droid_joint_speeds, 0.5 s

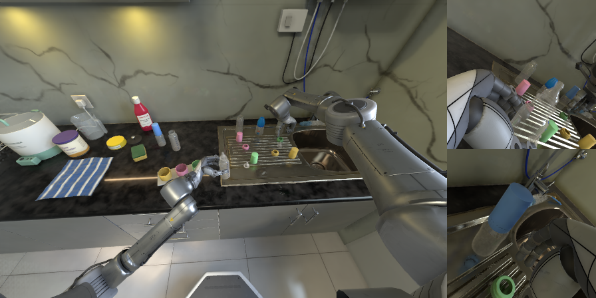R joints 81 37 -97 32 -108 68 -93, 824 -370 915, 0 0 -100, 41 -91 0, 58, tips 13 14 134, 25 87 136, 7 88 135, -11 44 71. L joints 8 22 -42 120 1 -36 100, 550 -15 957, 20 -93 -31, -98 -21 1, 33, tips 14 -25 134, 25 -74 135, 6 -75 135, -11 -74 131. Torso joints 768. Camera 138 -3 1470, 71 -2 -70, -3 -100 0

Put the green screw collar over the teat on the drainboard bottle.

[-0.10, -0.12, 0.00, -0.18, -0.02, -0.10, 0.00, 0.59, 0.003, 0.018, 0.000, 0.000, -0.018, 0.000, 0.000, -0.019, 0.000, 0.000, 0.000, 0.000, 0.00, 0.00, 0.00, 0.00, 0.00, 0.00, 0.00, 0.82, -0.002, 0.000, 0.000, 0.000, 0.000, 0.000, 0.000, 0.000, 0.000, 0.000, 0.000, 0.000, 0.000]
